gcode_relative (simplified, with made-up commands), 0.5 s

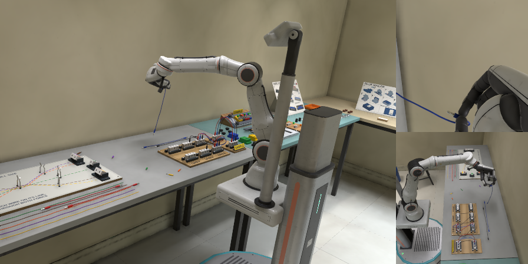R 745 30 344, 19 -83 -53, 97 23 -1, 0, tips 24 55 155, 26 76 157, 9 64 89, -15 61 80, -31 59 73. Base. Camera -763 1511 785, 61 -73 -31, -74 -66 12

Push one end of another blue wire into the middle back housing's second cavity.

G91 G1 X42.4 Y-33.0 Z-2.0 A-2.7 B-0.4 C0.3 S0.4
